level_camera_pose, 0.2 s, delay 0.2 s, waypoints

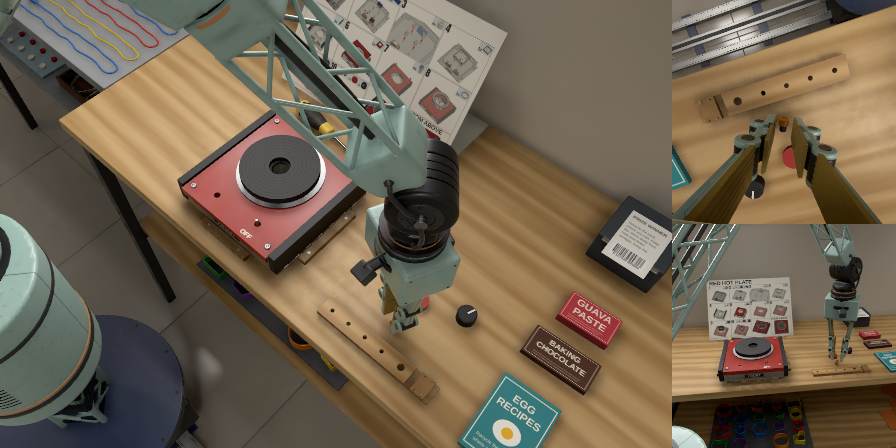R 97 895 413, 0 100 0, -38 0 92, 23. Base. Camera 947, 0 84 55, 100 0 0
R524724353500600500462500592023 B500500500

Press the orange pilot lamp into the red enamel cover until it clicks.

R524726353500600500462500592023
